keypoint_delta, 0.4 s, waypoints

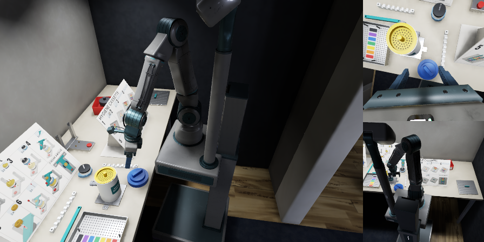R -229 710 653, -26 97 -4, -15 0 99, 78. Base. Camera 879, 1 61 80, 100 -1 0

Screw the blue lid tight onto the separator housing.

R493575512559510493561508531
